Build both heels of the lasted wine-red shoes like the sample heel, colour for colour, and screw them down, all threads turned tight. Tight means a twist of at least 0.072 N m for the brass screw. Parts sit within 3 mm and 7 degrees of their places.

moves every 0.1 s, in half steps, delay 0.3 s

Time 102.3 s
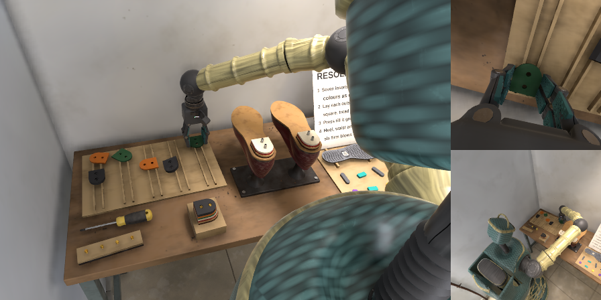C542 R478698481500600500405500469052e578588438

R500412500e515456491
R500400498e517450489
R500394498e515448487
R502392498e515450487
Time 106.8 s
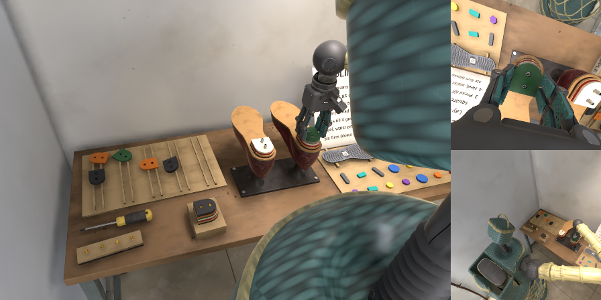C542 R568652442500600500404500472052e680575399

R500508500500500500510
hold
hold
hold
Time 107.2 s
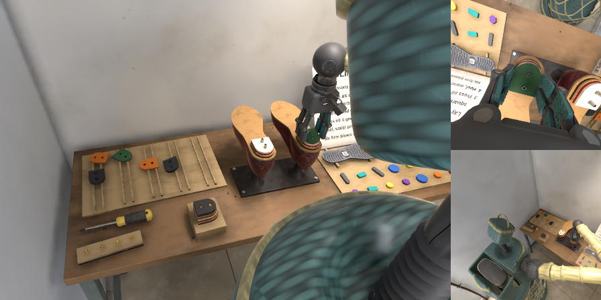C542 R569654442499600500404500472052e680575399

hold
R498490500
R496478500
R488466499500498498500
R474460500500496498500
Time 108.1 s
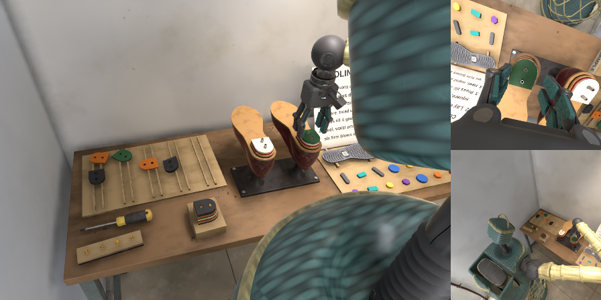C542 R566648442500600500404500471062e677571400

R391498509500486500500e398462551
R393498511500486502500e401470545
R393498513500486502500e399478543
R395500513502486502500e401484539
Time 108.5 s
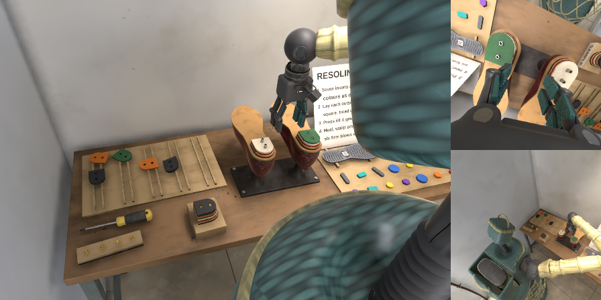C542 R547647444501600500407500463062e660562410

R393502511502486502500e399488535
R393500511500486502500e398492531
R393506513500486500500e398498529
R395512513502486502500e398504527
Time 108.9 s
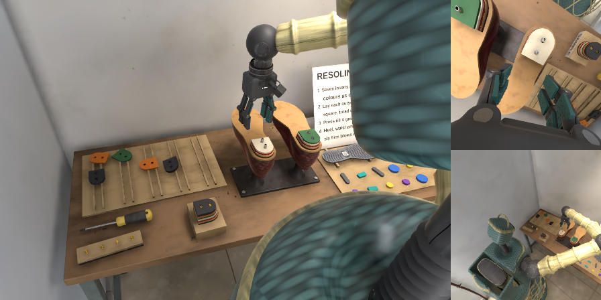C542 R524647447501600500412500453062e637557420

R395518513502486502500e400510523
R397522513502486502500e400516521
R399530511502486502500e400522519
R399534511502486502500e401528515
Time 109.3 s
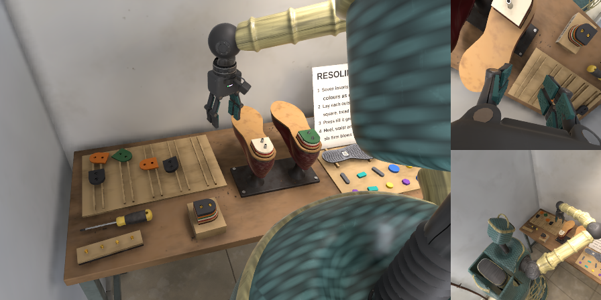C542 R500648449501600499417500444062e613556426

R401540511502486500500e401536513
R405544512500486500500
R405546514500486502500
R405546512502488502500e406544502
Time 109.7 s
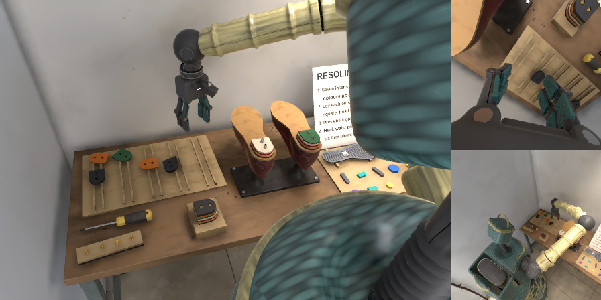C542 R477654451500600500424500436062e591561431

R405546512502488502500e408548498
R405548512502486502500e406550494
R405546514502486502500e406552490
R405546512502486500500e405556483
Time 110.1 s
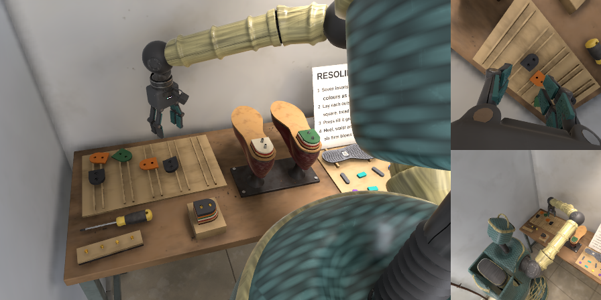C542 R456664454501600499430500428062e569570432

R407548512502486500500e403560477
R411548512504486502500e412558474
R423548511504488502500e422560475
R441548508502490502500e436550476
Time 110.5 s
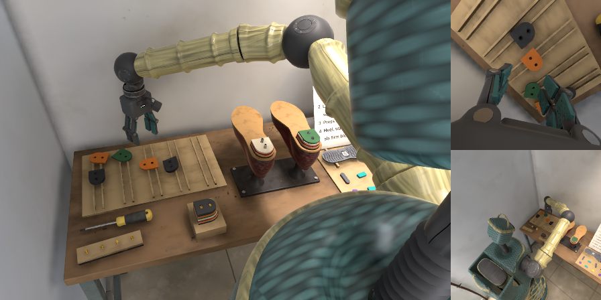C542 R435675456501600499439499421062e547582429

R466548506502490502500e457542485
R486544505502492500500e481530491
R498532504502496500500e496522498
R500518502e502512500
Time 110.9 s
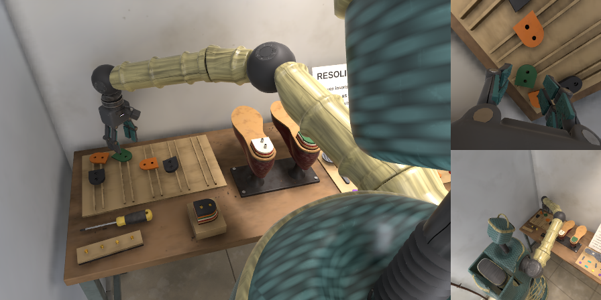C542 R418686457500600499446499416062e529595423

R500506502
R500502500
hold
hold
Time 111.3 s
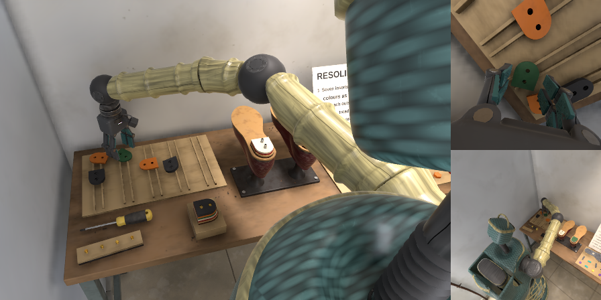C542 R416693458500600500449500414062e526600422

R500504500500498500500
R500510500
R500518500
R500520500
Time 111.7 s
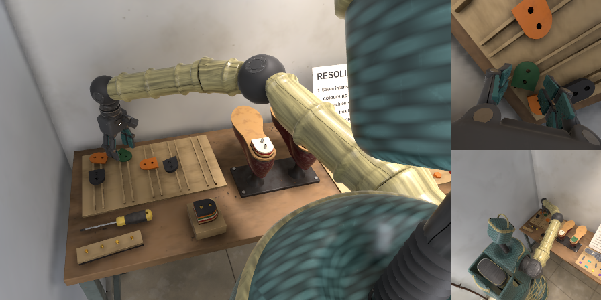C542 R416693458500600500449500414062e525600422

R500516500
R500510500
hold
hold
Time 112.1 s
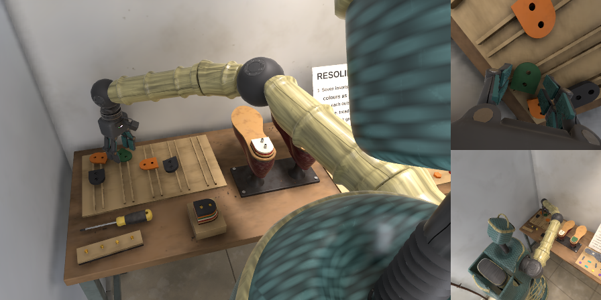C542 R416697458500600500450500413062e525602422

R502500500500498502485
hold
R500498500500500500500
hold
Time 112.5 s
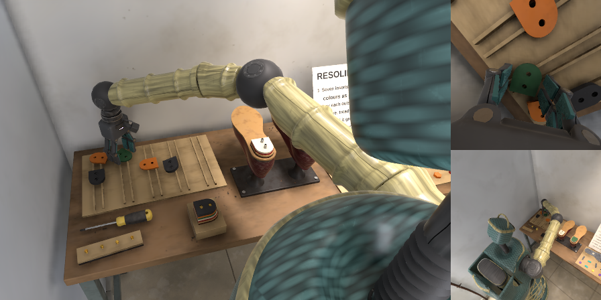C542 R416698458500600500450500413062e525603422

R498498500
R500490500502500500493
R502476500502500500504
R512458497500502500500
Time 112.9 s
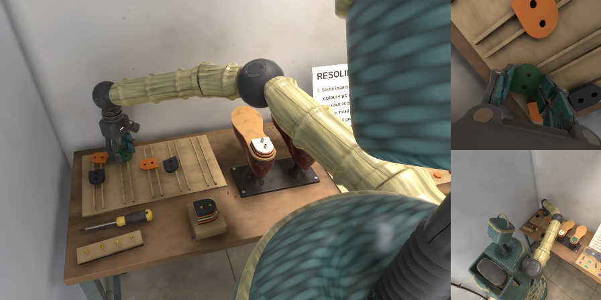C542 R416698458500600500451500413052e525603422

R524446494498506500500e533464516
R549440493498510500500
R573446491498514500500
R587446490500518500500e592432528
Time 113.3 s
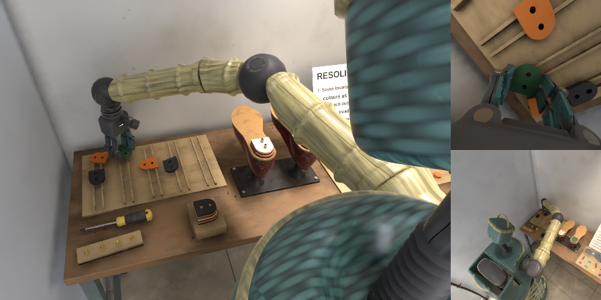C542 R417693458500600500450500413052e527599423

R593446486498520500500e599436525
R595446486498518498500e597444521
R597448487498518498500
R595448486498520498500
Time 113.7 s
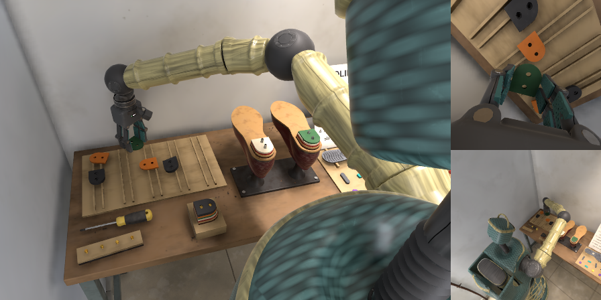C542 R431681456499600501441500419052e543586429

R595446486498520498500e594446502
R593446486496520498500e594454500
R595448486496520500500e596456497
R595450486498520498500e595456490
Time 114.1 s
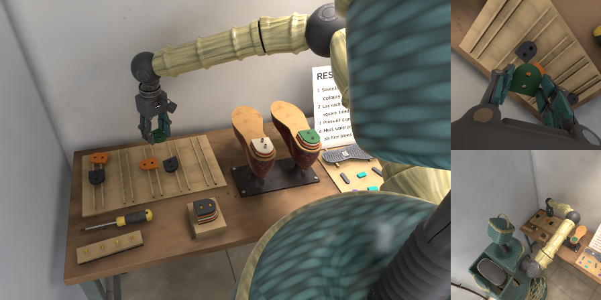C542 R452669454499600501430500428052e565572432

R597452487498518498500e595460486
R599456487498518498500e597466485
R601464485498520498500e601472483
R603474485500520498500e602478479
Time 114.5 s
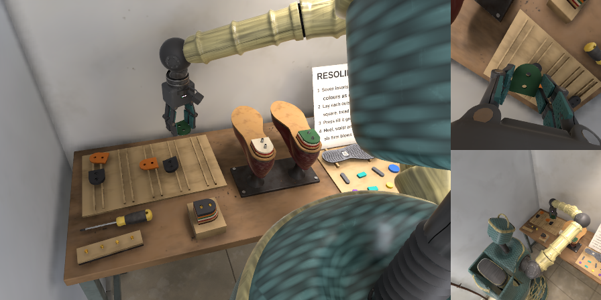C542 R472658451499600501420500440052e586562431

R605480485500520498500e602484477
R603488485498520498500e600492477
R601496487498520500500e596498474
R589502488498516500500e584504476
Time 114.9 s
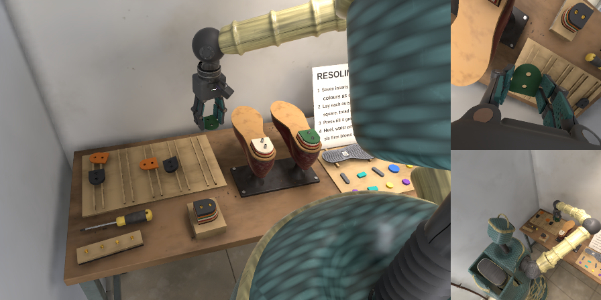C542 R495650448499600501412500452052e608555427

R577504489498514498500e572506477
R561504492498512498500e557506482
R549504493500508498500e545506485
R532502494500506498500e529504490
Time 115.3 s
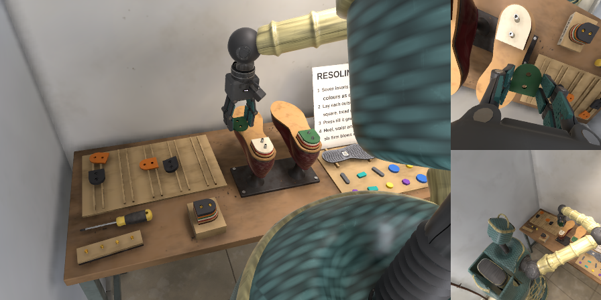C542 R516648445499600500406499465052e630555421

R518502497
R506502498
hold
hold
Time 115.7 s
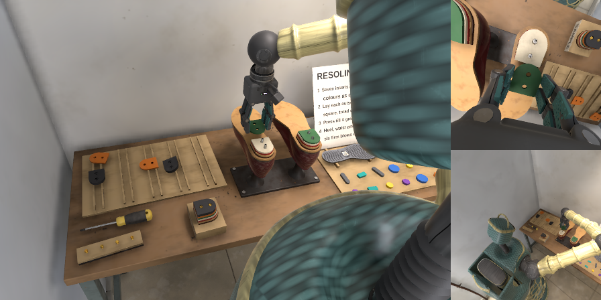C542 R527649444499600500404500471052e640556418

hold
R503498490
R506498476
R511498461
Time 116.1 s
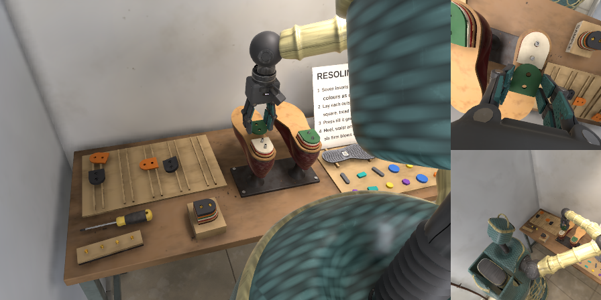C542 R528649444500600500404500472052e641556418

R515496451e523498488
R513498453e523502490
R511502463
R505508478
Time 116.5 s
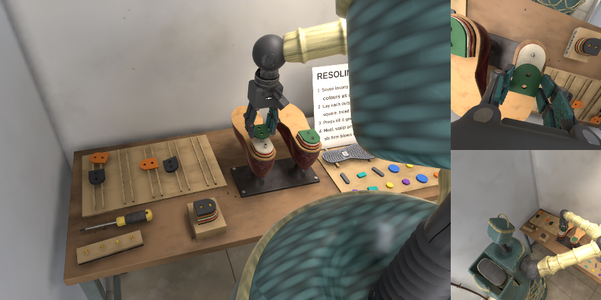C542 R530649438500600500404500472052e643555416

R501512492
R498514498
R498510500
R500504500
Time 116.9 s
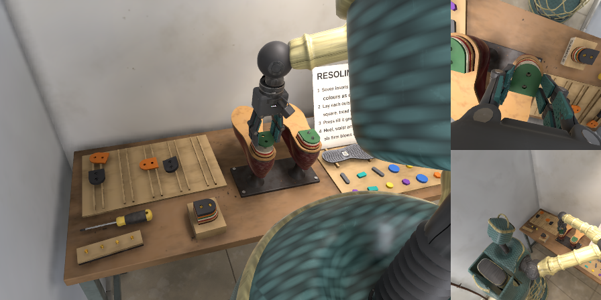C542 R532650431500600500404500472052e646555415

hold
hold
R498504500
R498510500
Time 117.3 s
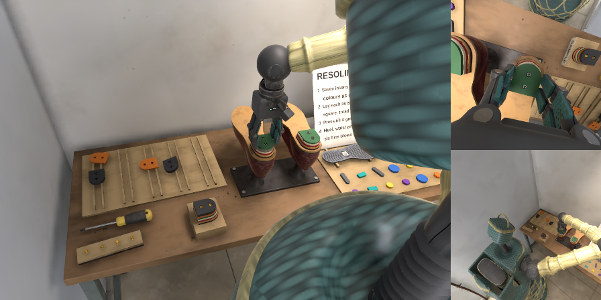C542 R532652431500600500404500472052e646556415

R498510500
R500508498500500500510
R500504498
hold
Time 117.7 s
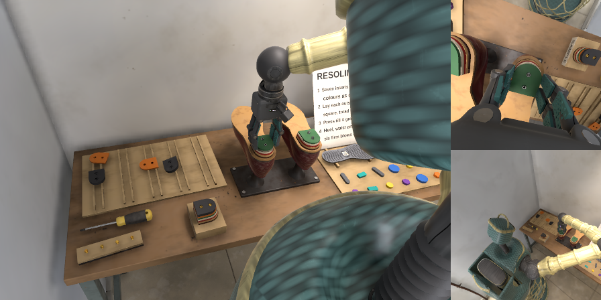C542 R532654431500600500404500472052e645556416

hold
hold
R500490500
R498478500e504498496
R490466501500496500500e500496498
